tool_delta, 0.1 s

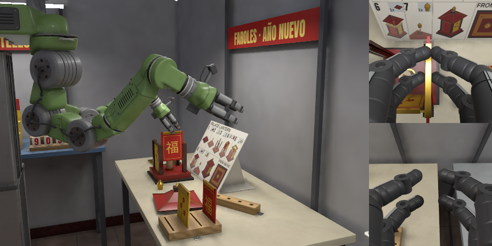R 138 142 986, 81 50 30, 35 0 -94, 18, tips 18 -17 147, 18 17 146, -18 17 146, -18 -17 147. L -54 315 1695, 55 82 17, 29 0 -96, 0, tips 18 7 146, 18 -7 146, -18 -13 147, -18 8 148. Base. Camera 576, 0 17 99, 100 2 0

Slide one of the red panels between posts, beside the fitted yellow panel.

R500500500500500500501t500500500i500500500m500499500r500500500 L482500525500500500500t500498499i500503499m500507498r500493497 B500500500
